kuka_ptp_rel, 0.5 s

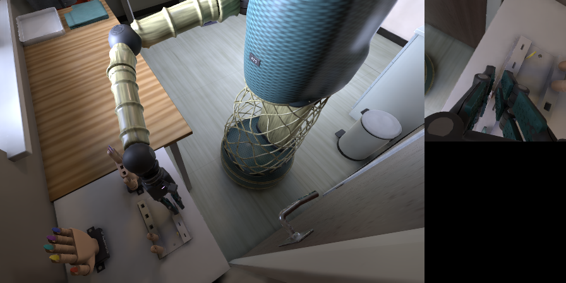R joints 82 14 86 90 -86 -59 -27, 704 250 54, -8 45 -89, 98 18 0, 13. Torso joints 599. Base. Camera 672 472 759, -26 -45 -86, -85 53 -2

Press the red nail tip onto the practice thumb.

PTP_REL {A1 -0.03, A2 -0.14, A3 -0.03, A4 -0.21, A5 0.10, A6 0.01, A7 -0.10}
GRIP(0.0)
